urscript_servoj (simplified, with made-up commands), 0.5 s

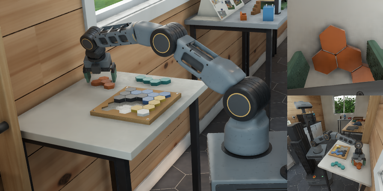R joints 31 53 48 -19 69 68, 577 -383 27, -2 -35 -94, -100 7 -1, 93. Torso joints 331. Camera 221 1364 654, 10 -92 -37, -99 -8 -7
servoj([0.5467, 0.9262, 0.8433, -0.3367, 1.2123, 1.1933])
rq_move(2)
set_torso([0.331])

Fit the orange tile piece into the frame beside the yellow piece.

servoj([0.5466, 0.9298, 0.8478, -0.3390, 1.2068, 1.1964])
rq_move(69)
